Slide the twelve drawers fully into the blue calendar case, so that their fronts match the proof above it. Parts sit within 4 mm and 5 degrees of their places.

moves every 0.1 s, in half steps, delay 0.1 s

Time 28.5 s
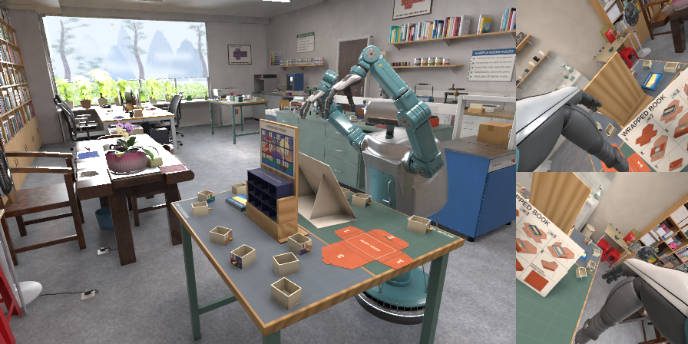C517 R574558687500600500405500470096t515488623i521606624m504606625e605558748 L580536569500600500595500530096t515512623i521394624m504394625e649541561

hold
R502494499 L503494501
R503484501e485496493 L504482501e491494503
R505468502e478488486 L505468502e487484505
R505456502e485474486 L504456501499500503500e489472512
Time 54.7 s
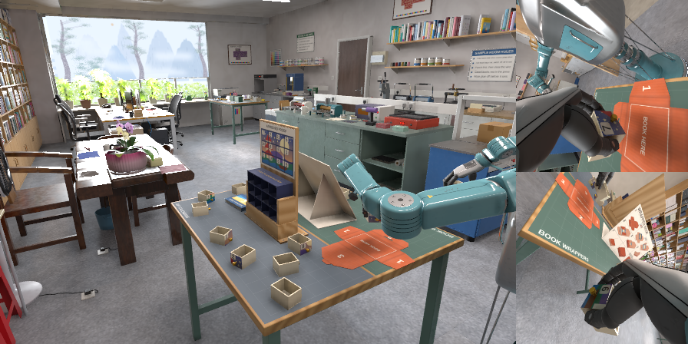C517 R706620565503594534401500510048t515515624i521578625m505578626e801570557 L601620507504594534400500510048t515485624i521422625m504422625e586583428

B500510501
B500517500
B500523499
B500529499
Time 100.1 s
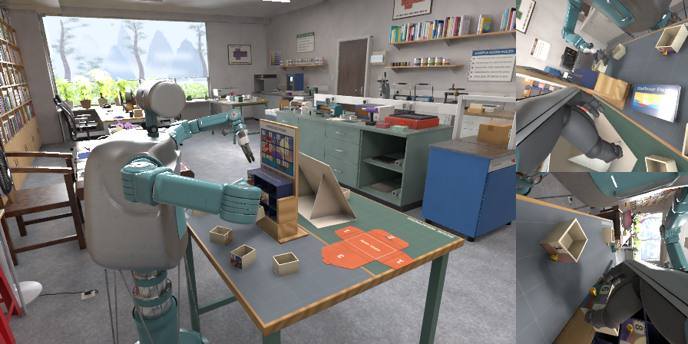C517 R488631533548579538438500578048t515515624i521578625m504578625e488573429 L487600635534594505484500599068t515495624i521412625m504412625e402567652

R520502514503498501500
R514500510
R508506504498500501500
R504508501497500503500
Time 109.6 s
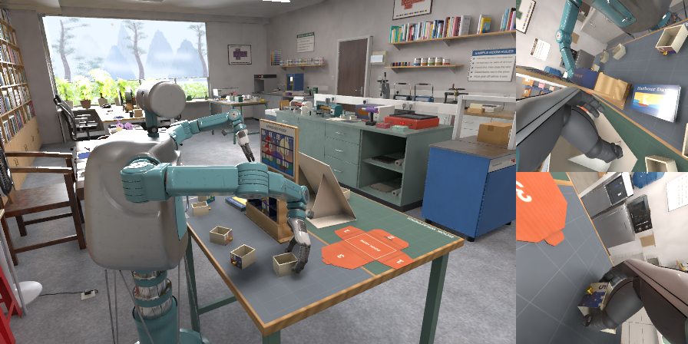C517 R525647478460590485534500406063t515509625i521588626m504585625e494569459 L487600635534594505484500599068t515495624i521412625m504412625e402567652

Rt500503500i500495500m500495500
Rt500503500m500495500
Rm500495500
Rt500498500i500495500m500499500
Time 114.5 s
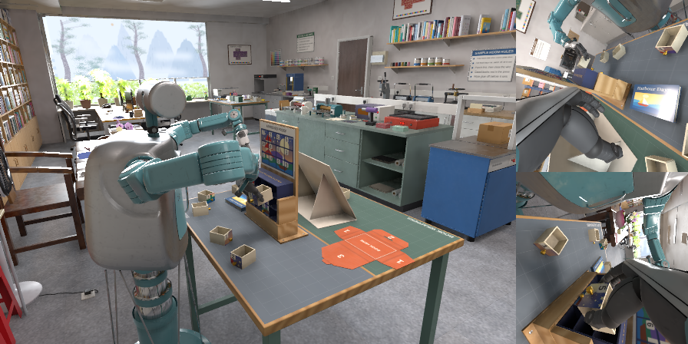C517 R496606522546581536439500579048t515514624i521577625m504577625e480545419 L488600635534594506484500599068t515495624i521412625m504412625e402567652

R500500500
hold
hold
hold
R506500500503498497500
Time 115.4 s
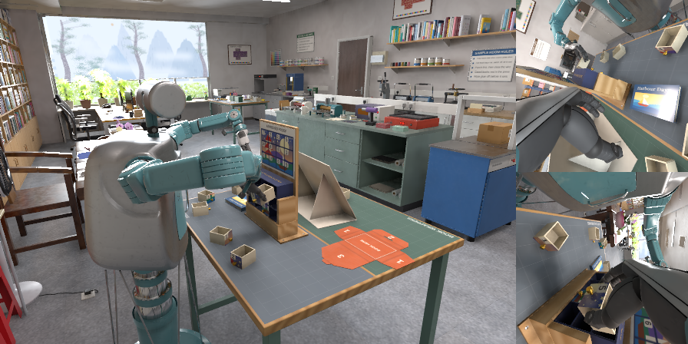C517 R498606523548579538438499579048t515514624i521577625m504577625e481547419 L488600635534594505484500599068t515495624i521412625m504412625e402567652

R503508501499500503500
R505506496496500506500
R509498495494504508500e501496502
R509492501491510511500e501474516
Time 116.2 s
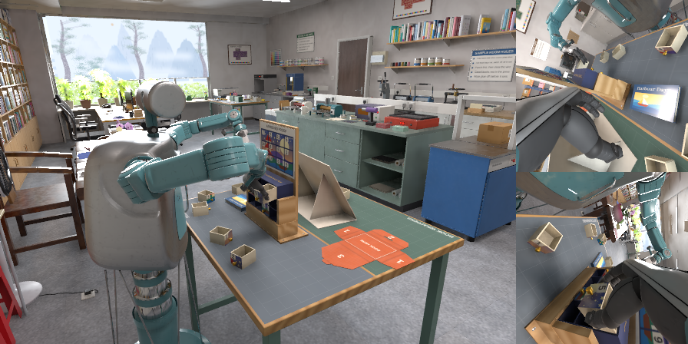C517 R501605524541587528446499584048t514514624i521577625m504578625e482543425 L487600635534594505484500599068t515495624i521412625m504412625e402567652

R517494518498508505500
R521496518
R521498518500502500500
R514498510500502500500
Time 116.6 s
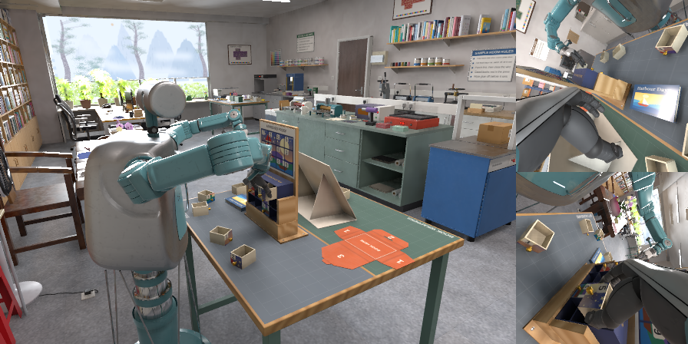C517 R504604528539589523450499587048t514514624i521577625m504578625e484542430 L487600635534594505484500599068t515495624i521412625m504412625e402567652

hold
hold
hold
Rt502514498i500491499m500495499
Rt501505500i500497500m500498500
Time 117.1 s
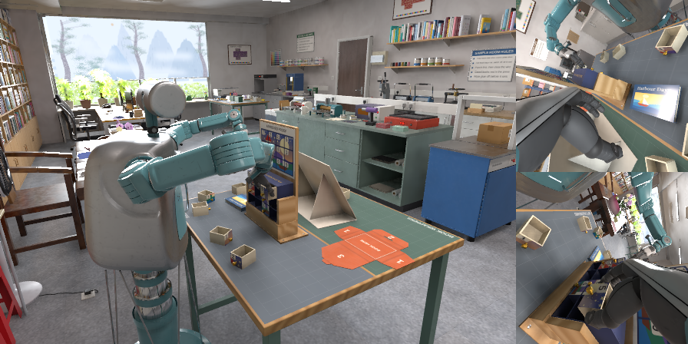C517 R506604529539589523451499587048t514514624i521577625m504578625e485543431 L487600635534594505484500599068t515495624i521412625m504412625e402567652

Rt500499500i500501500m500501500
Rt499499500i500501500m500501500
Rt499499500i500502500m500502500
Rt500498500i500502500m500502500
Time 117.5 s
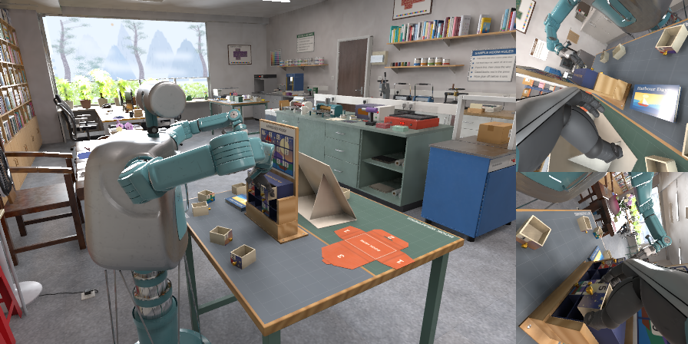C517 R506604529539589523451499587052t515512625i521579625m504579626e485543431 L487600635534594505484500599068t515495624i521412625m504412625e402567652

Rt500495500i500506500m500506500
Rt500493500i500508500m500508500
Rt500495500i500507500
hold
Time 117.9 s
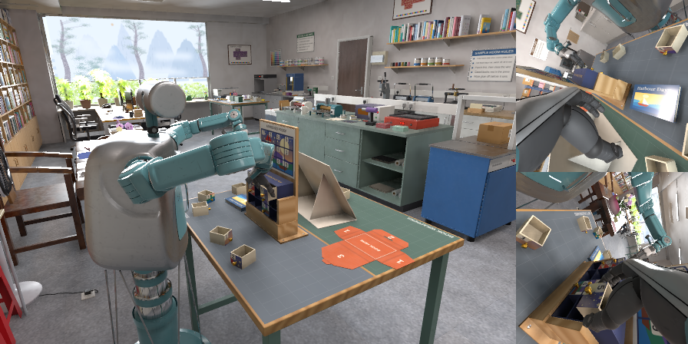C517 R506604529539589523451499587062t515508625i521584625m504584626e485542431 L487600635534594505484500599068t515495624i521412625m504412625e402567652

R495500498
R475500488497502503500
R457498474495502504500
R466494461495502504500
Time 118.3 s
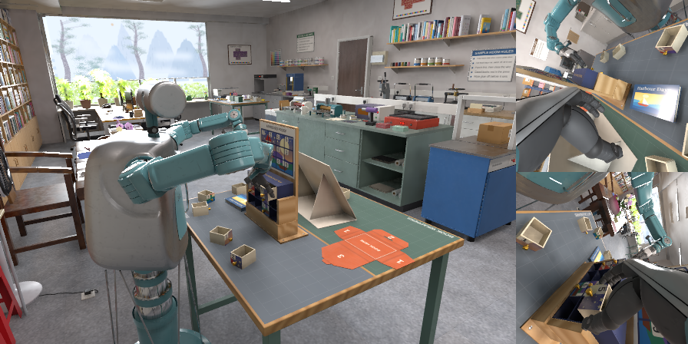C517 R504604528538590522451499587068t515505625i521588625m504588626e484541430 L488600635534594505484500599068t515495624i521412625m504412625e402567652

R488492458e480496460
R512494466e488506470
R528496482e499516485
R539498502e510518505
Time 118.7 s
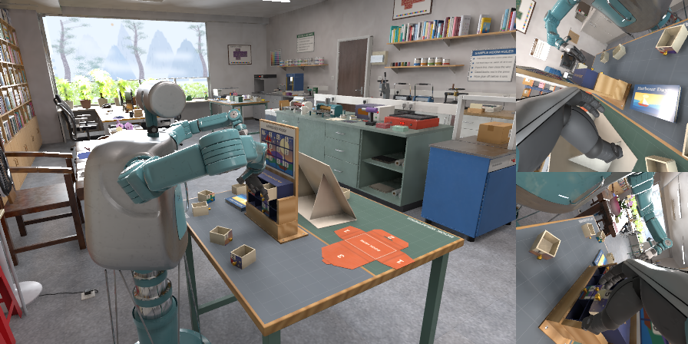C517 R500602520537591520452500588068t515505625i521588625m504588626e480540423 L487600635534594505484500599068t515495624i521412625m504412625e402567652

R544498517e515510520
R536500519
R524500515
R516500509
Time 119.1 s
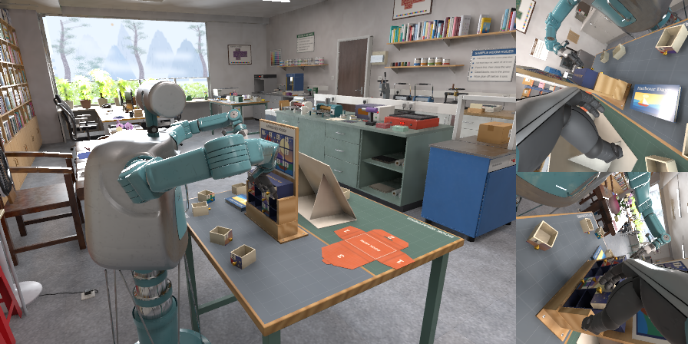C517 R509602522537591520452500588068t515505625i521588625m504588626e483543426 L488600635534594505484500599068t515495624i521412625m504412625e402567652

R513500506
hold
hold
Rm500501500
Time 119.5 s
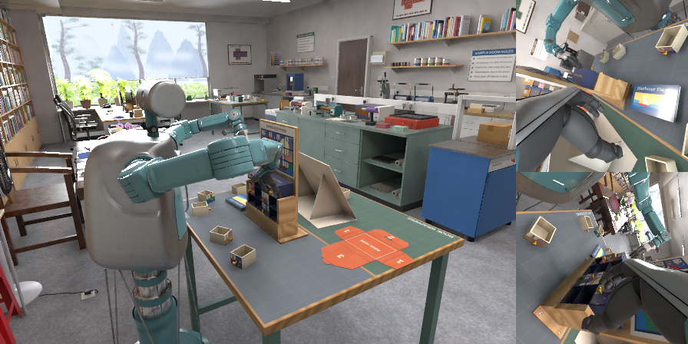C517 R511602523537591520452500588068t515505625i521588625m504588625e484544428 L487600635534594505484500599068t515495624i521412625m504412625e402567652

hold
R497500499t501498500i500502500m499503500
R477498489m499504500
R455498473500498500500i500502500
R438504456500496500500t500499500m500501500e470492449
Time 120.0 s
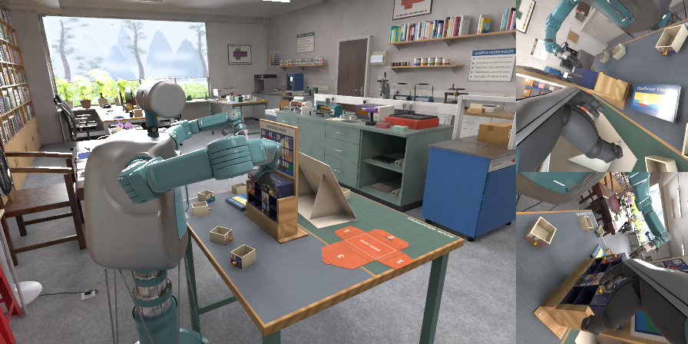C517 R509602523537591520452500588071t515504625i521589625m504590625e483544427 L488600635534594505484500599068t515495624i521412625m504412625e402567652

R433516440500492500500m500499500e464504438
R437530426500486500500e460526425
R442542418500482500500e454542421
R446548415500480500500e448550421
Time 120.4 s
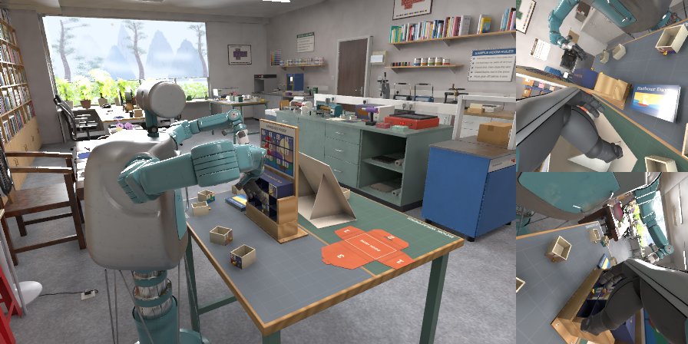C517 R496605511536590522447500585072t515503625i521590625m504591625e476545413 L487600635534594505484500599068t515495624i521412625m504412625e402567652

R447550414499480503500e443558425
R446548415499480503500e434554430
R446550415498480501500e425552435
R452554421500480500500e428546449
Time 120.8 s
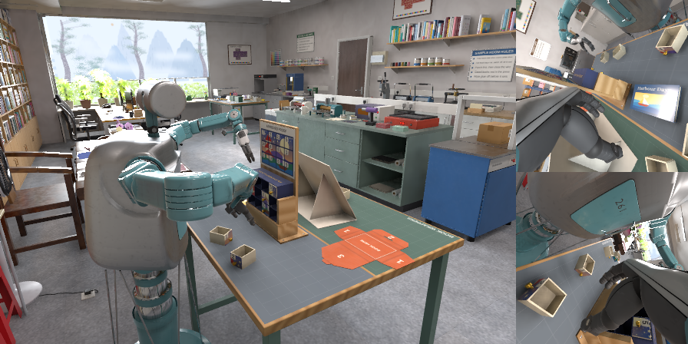C517 R484615493533590528435500576072t515503625i521590625m504590625e463557397 L487600635534594505484500599068t515495624i521412625m504412625e402567652

R460556431498482501500
R478556461498488501500
R497550491498494501500
R505530502
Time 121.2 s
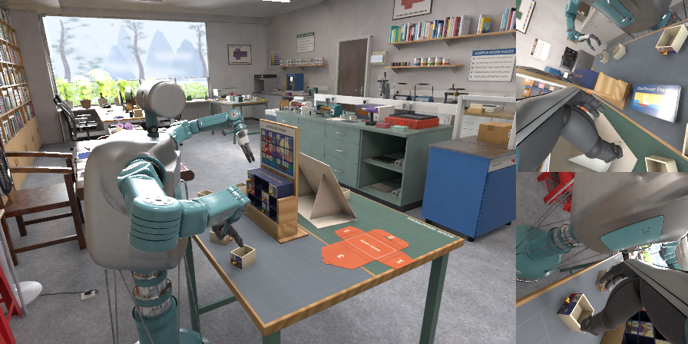C517 R475627479529590532426500568072t515503625i521590625m504590625e450565389 L487600635534594505484500599068t515495624i521412625m504412625e402567652

R503510503
R500502500500500500500
hold
hold
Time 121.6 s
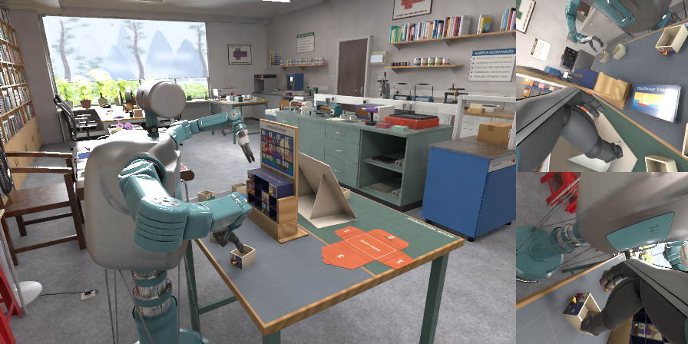C517 R476631479529590532426500567072t515503625i521590625m504590625e452566390 L487600635534594505484500599068t515495624i521412625m504412625e402567652

hold
R506520506t500504500i500496500m500496500
R513540514
R517552518t500504500
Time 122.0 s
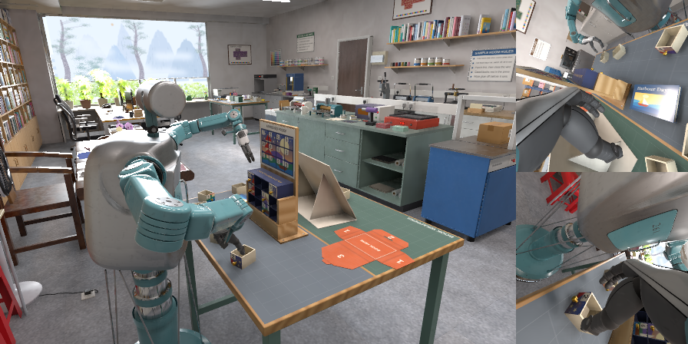C517 R477634480529590532426500567069t515505625i521588625m504588625e454566390 L487600635534594505484500599068t515495624i521412625m504412625e402567652

R517554519i500498500
R515550518t500508500i500494500m500497500
R513540514t500501500i500499500m500499500
R507524508i500501500
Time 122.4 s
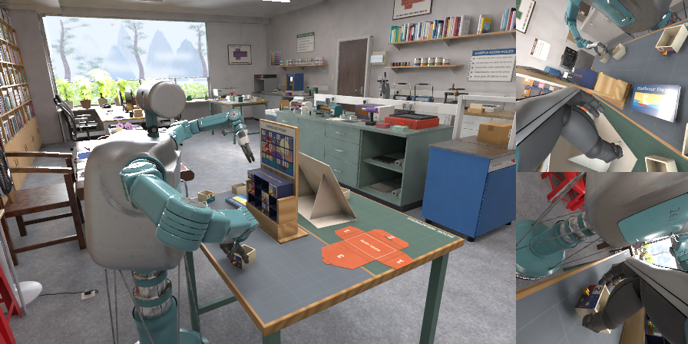C517 R480645484528591532426500567059t515510625i521583625m504585625e462568396 L487600635534594506484500599068t515495624i521412625m504412625e402567652

hold
hold
hold
hold
hold
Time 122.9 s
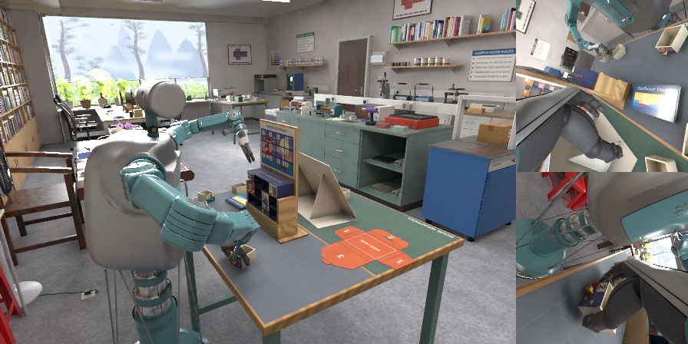C517 R481647485528590532426500567062t515508625i521586625m504585625e464570397 L488600635534594505484500599068t515495624i521412625m504412625e402567652

Rt500504500i500495500m500495500
hold
Rt500504500i500495500m500495500
Rt500504500i500495500m500495500
Rt500504500i500495500m500495500
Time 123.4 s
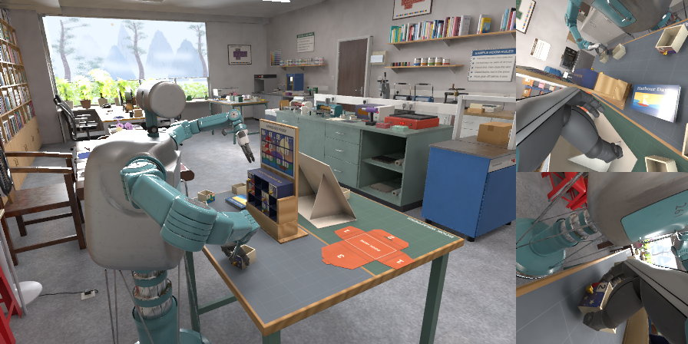C517 R481647485528590532426500567054t515512625i521581625m504581625e464570397 L487600635534594505484500599068t515495624i521412625m504412625e402567652

Rt500499500i500495500m500499500
Rt500504500i500498500m500499500
Rt500512499i500495499m500497499
Rt501520497i500491498m500494498
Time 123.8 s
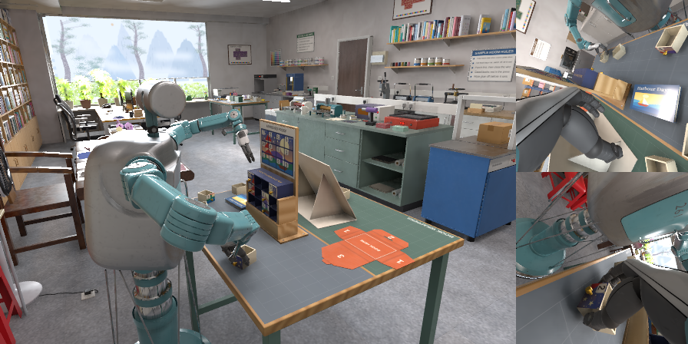C517 R481647485528590532426500567052t515511625i521578626m504579626e464570397 L487600635534594505484500599068t515495624i521412625m504412625e402567652

Rt501519497i500489498
R500484500t501520497i499487498m500492498
R500458500t501519497
R500436513500502500500
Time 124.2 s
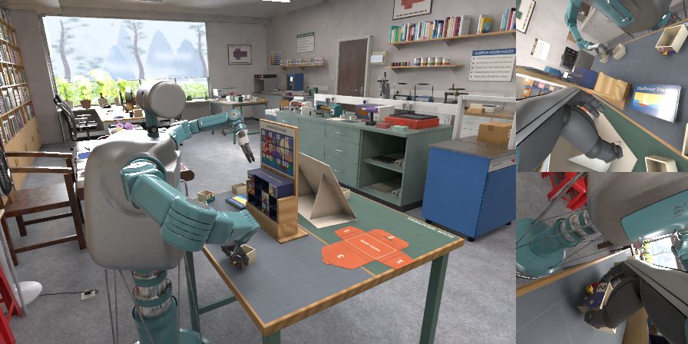C517 R481646485528591532426500567048t515515624i521578625m504578625e464569397 L488600635534594505484500599068t515495624i521412625m504412625e402567652

R496426537502504499500
R494430563505506496500
R491442585506508494500
R489450599506508494500e566456568
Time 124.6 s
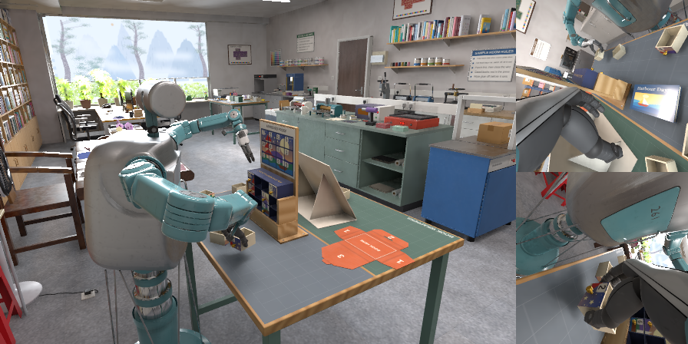C517 R480631492531590532428500569048t515514624i521577625m504578625e465564398 L487600635534594506484500599068t515495624i521412625m504412625e402567652

R489452605506508494500e569444584
R489452605508510493500e563436591
R489452603508510493500e553448594
R488452601508508493500e544464591
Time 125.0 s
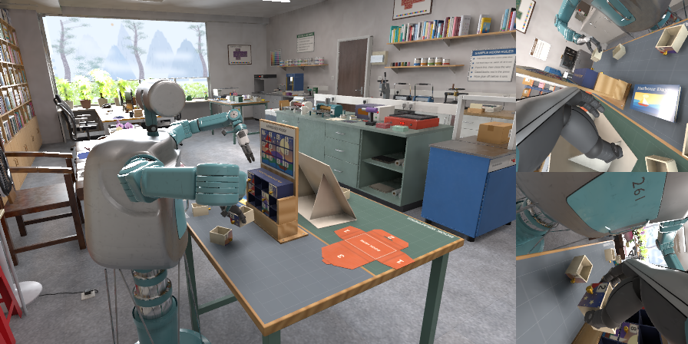C517 R479620514538586533432501574048t515514624i521577625m503578625e479553415 L487600635534594506484500599068t515495624i521412625m504412625e402566652

R489448603508508493500
R494454599507508496500
R505460595507508496500
R518472576507506496500
